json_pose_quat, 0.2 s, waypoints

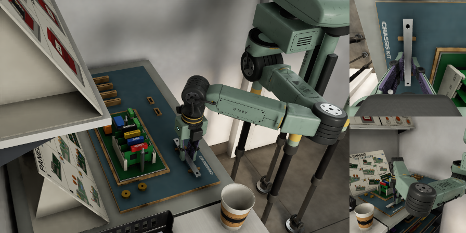R 564 153 39, 0 0 -100, 100 0 0, 18. Base. Camera 1024 915 932, -36 -68 -64, -91 41 8
{"arm": {"position": [0.564, 0.153, 0.039], "rotation": [0.000, -0.708, -0.706, 0.000], "gripper": 0.018}, "base": [0.000, 0.000, 0.000]}

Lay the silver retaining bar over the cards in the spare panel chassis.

{"arm": {"position": [0.564, 0.154, 0.041], "rotation": [-0.001, -0.708, -0.706, 0.000], "gripper": 0.000}}
